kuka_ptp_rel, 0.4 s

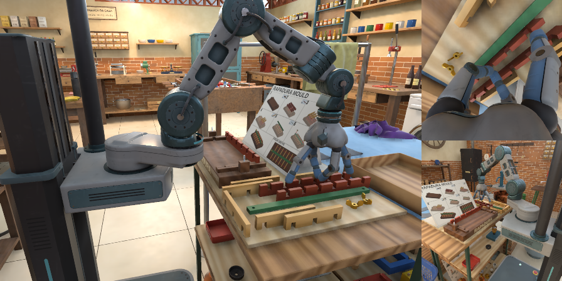R joints 32 -22 25 104 0 51 -102, 584 -154 860, 0 0 -100, -4 100 0, 0, tips 0 -7 156, 101 0 154, 0 7 156, -102 0 154. Torso joints 542. Base. Camera 123 -736 1187, 22 92 -31, 97 -23 -1

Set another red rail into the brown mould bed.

PTP_REL {A1 -0.79, A2 0.70, A3 3.25, A4 -3.36, A5 -0.01, A6 0.09, A7 0.09}
GRIP(25.4)
SET_thumb({thumb_x 0.0, thumb_y -17.7, thumb_z 4.5})
SET_index({index_x 13.0, index_y 0.0, index_z -10.0})
SET_middle({middle_x 0.0, middle_y 24.1, middle_z 7.4})
SET_ring({ring_x -13.4, ring_y 0.0, ring_z -10.9})
